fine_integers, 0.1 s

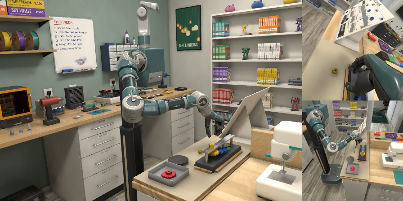R 483 -21 102, -1 -2 -100, 42 91 -2, 31, tips 15 24 124, 24 70 125, 6 70 125, -10 40 66, -21 39 60. Base. Camera 990 -1192 550, -59 78 -20, 80 60 -5
48316,-2065,10248,-6670,-30638,291,3109,1506,2359,12426,2362,6970,12523,621,6968,12505,-1001,4001,6620,-2132,3851,5979,0,0,0

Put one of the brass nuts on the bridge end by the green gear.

46824,-164,7598,121,-31275,81,3270,1511,2276,12425,2362,7066,12522,621,7064,12505,-1007,4003,6617,-2105,3841,5976,0,6,0
